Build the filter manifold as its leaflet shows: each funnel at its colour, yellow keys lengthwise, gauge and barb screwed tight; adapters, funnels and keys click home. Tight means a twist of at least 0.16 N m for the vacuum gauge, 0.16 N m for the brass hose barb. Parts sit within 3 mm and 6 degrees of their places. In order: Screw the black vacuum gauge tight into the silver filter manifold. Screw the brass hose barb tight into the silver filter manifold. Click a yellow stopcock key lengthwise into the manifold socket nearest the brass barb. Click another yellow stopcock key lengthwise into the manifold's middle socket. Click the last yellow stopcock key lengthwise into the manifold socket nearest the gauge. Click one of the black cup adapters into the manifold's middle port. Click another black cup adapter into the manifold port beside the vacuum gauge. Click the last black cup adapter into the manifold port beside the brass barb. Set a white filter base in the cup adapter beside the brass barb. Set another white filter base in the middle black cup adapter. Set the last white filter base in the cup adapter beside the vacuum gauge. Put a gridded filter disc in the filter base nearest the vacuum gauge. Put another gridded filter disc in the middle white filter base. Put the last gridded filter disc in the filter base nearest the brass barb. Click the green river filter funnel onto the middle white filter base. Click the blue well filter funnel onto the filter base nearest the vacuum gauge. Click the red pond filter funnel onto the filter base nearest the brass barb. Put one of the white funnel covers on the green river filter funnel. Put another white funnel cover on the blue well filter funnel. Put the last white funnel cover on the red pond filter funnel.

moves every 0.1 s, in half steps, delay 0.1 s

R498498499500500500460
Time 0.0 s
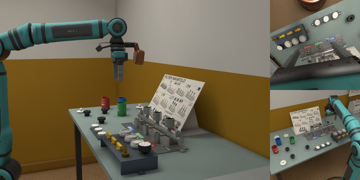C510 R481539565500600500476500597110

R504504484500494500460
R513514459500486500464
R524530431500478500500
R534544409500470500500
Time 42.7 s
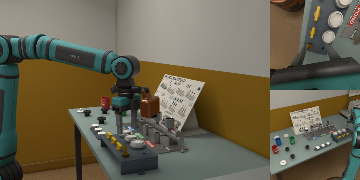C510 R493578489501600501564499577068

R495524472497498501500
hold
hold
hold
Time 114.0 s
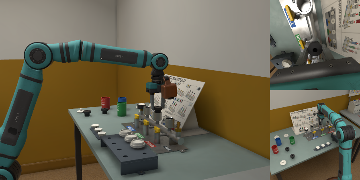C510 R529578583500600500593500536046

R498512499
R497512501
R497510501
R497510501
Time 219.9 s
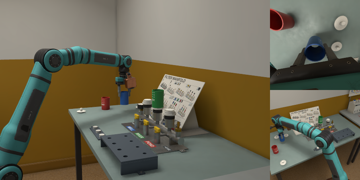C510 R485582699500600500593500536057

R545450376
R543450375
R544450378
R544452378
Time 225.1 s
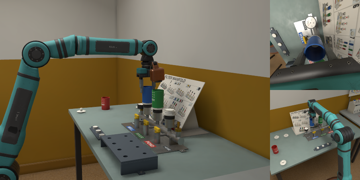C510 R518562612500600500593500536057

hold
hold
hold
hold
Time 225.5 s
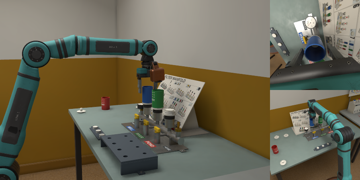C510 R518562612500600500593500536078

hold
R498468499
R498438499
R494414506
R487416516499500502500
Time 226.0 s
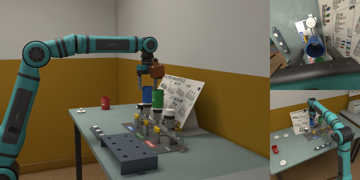C510 R518554612500600500593500536078

R473442540
R459474562
R443506587
R433524602
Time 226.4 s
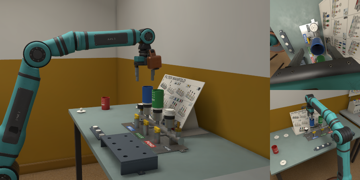C510 R512547621499600500593501536078

R429532609
R426534610
R428534611
R428534611
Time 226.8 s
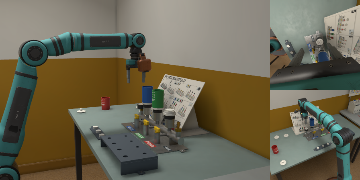C510 R500553641500600499593501536078

R428534611
R428534611
R428532611
R429534609
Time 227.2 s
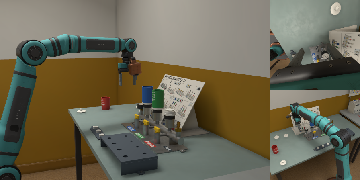C510 R487560661500600499593501536078

R429534609
R429534609
R428532611
R428532611
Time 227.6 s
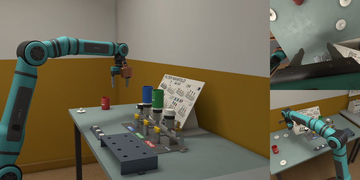C510 R475566681500600499593501536078

R426532610
R429534609
R429534609
R429532609
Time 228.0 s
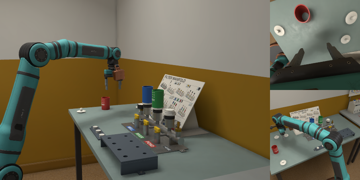C510 R463573700500600499593500536078

R432534604
R437536593
R453542570
R469540544
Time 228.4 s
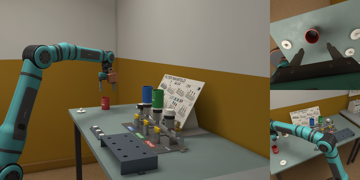C510 R452580718500600499593501536078

R484528521
hold
hold
hold
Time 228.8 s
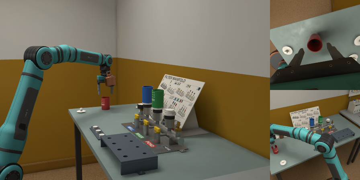C510 R450584721499600500593501536078

hold
hold
hold
R500496496
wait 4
R498518499
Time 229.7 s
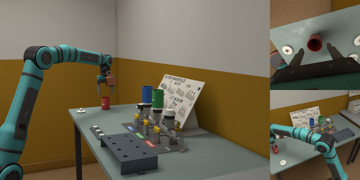C510 R450584720499600500593501536078

R499540497
R497556496
R497556496
R496546498
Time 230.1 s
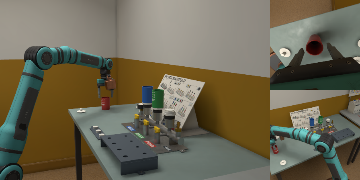C510 R450592720499600500593501536078

R498534499
R498520499
R499506497
hold
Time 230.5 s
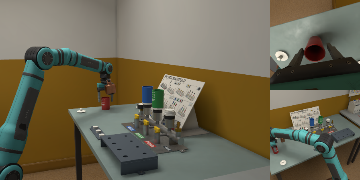C510 R450597720499600500593501536078

hold
R499496497501500498472
hold
hold
hold
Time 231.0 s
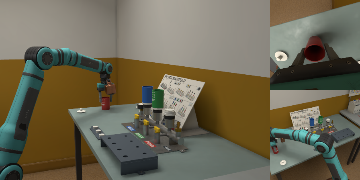C510 R450597720500600500593500536057

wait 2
R502468492500500500490
R507440483
R522420455
R538422427
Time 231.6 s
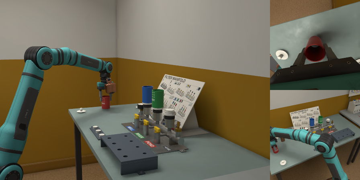C510 R451591719500600500593500536057

R550430404
R556436394
R557438388
R558440386
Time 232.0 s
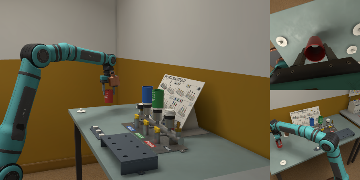C510 R460580703500600500593500536057

R558440386
R560440387
R560440387
R560438387
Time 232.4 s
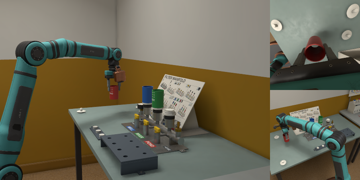C510 R470570683500600500593500536057

R560438387
R559440389
R559440389
R559440389
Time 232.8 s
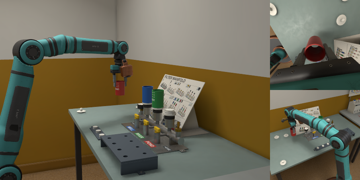C510 R481559664500600500593500536057

R560440387
R560440387
R558440386
R558440386
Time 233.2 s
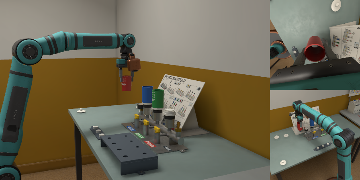C510 R492549644500600500593500536057

R558442386
R560444387
R562454383
R563468382
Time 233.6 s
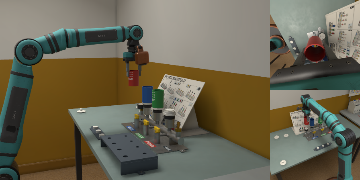C510 R502539624500600500593500536057

R565482378
R563490377
R566494376
R566496376
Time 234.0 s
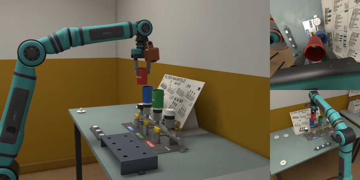C510 R514536603500600500593500536057

R566496376
R563496377
R563498377
R564506380
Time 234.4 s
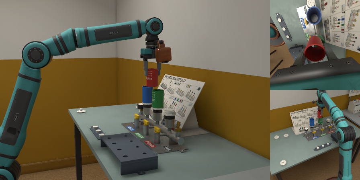C510 R526536581500600500593500536057

R560526387
R555552396
R546574411
R537584429
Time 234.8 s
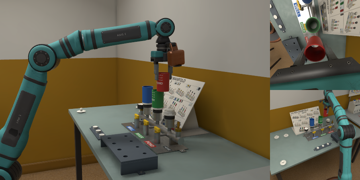C510 R536542562500600500593500536057

R523578453
R512564474
R503538490
R499516497
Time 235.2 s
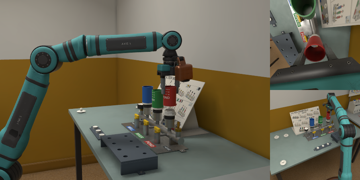C510 R541556553500600500593500536057

hold
hold
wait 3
R497496505
hold
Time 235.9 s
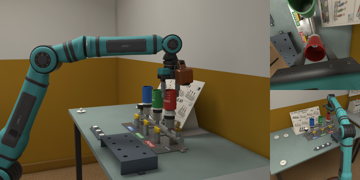C510 R541557553500600500593500536057

hold
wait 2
R497498501
R497502501
R497506501
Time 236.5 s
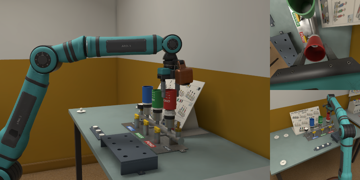C510 R541557553500600500593500536057

R497508501
R497510501
R497510501
R497510501
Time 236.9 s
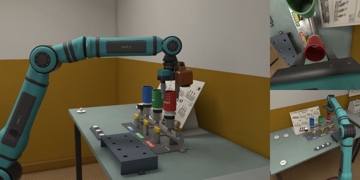C510 R541559553500600500593500536057

R497510501
R497510501
R497512501
R496512503
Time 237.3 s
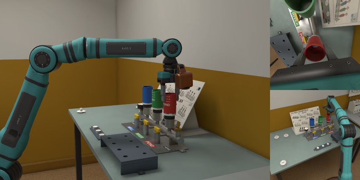C510 R541562553500600500593500536057

R496512503
R499518502
R499522502
R499526502
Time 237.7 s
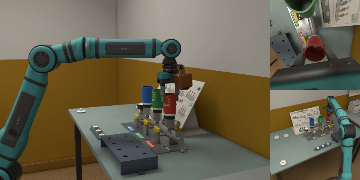C510 R541562553501600500593499536057

R499530502
R499532502
R499498502500500500500
hold
R497498501500500500500
